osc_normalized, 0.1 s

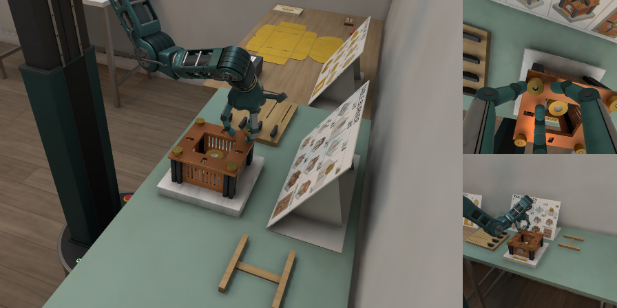R 529 -72 144, 0 0 -100, -27 -96 0, 43, tips 0 -31 153, 25 15 152, -25 15 153. Base. Camera 758 -937 768, -23 75 -62, 94 33 5

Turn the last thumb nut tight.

[0.052, -0.052, -0.002, -0.003, 0.008, 0.024, 0.43, 0.000, 0.000, 0.000, 0.000, 0.000, 0.000, 0.000, 0.000, 0.000, 0.000, 0.000, 0.001]
